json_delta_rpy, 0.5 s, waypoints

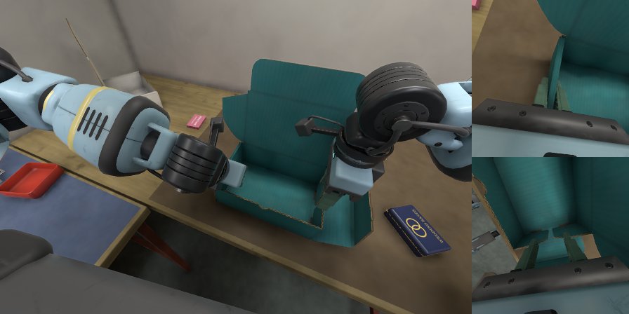R 437 -123 81, 1 -1 -100, 98 -19 1, 49. L 484 91 33, 59 -11 -80, -19 -98 0, 11. Base. Head 13 48. Camera 217 17 398, 65 15 -75, 22 -98 0

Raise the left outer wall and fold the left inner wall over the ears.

{"right": {"position": {"x": -0.9, "y": -0.2, "z": -9.0}, "rotation": {"roll": 0.0, "pitch": 0.2, "yaw": 0.0}}, "left": {"position": {"x": 1.2, "y": 1.0, "z": -5.1}, "grip": 0.08}, "base": {"forward": 0.0, "left": 0.1, "turn_left": 0.0}, "head": {"pan": 0.1, "tilt": 0.0}}
